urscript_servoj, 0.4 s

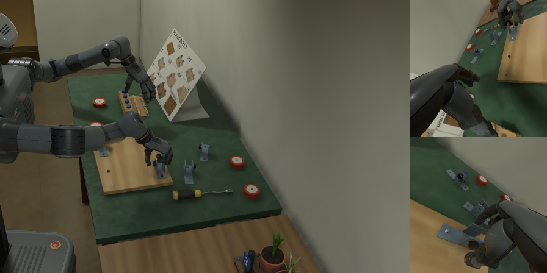R joints 99 45 -105 107 55 -55 93, 608 11 866, 0 -1 -100, 99 12 0, 39, tips 17 9 123, 27 84 125, 6 44 72, -13 41 64. L joints 1 61 19 124 76 -85 -5, 493 371 941, 1 1 -100, -87 50 0, 96, tips 17 13 122, 29 -106 123, 6 -107 125, -18 -107 121. Torso joints 556. Base. Camera 644 -1416 2022, 7 81 -58, 100 -2 9
servoj([1.7233, 0.7819, -1.8299, 1.8659, 0.9608, -0.9669, 1.6302]) # right
rq_move(152) # right
set_thumb([0.017, 0.009, 0.123]) # right
set_index([0.027, 0.084, 0.125]) # right
set_middle([0.006, 0.044, 0.072]) # right
set_ring([-0.013, 0.041, 0.064]) # right
servoj([0.0212, 1.0589, 0.3300, 2.1642, 1.3318, -1.4773, -0.0796]) # left
rq_move(0) # left
set_thumb([0.017, 0.013, 0.122]) # left
set_index([0.029, -0.106, 0.123]) # left
set_middle([0.006, -0.107, 0.125]) # left
set_ring([-0.018, -0.107, 0.121]) # left
set_torso([0.556])
set_base([0.000, 0.000, 0.0000])

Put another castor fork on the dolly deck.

servoj([1.7497, 0.8042, -1.8072, 1.8838, 1.0030, -0.9852, 1.6020]) # right
rq_move(155) # right
set_thumb([0.017, 0.010, 0.123]) # right
set_index([0.027, 0.083, 0.125]) # right
set_middle([0.006, 0.044, 0.075]) # right
set_ring([-0.013, 0.040, 0.066]) # right
set_base([0.000, 0.000, -0.0001])
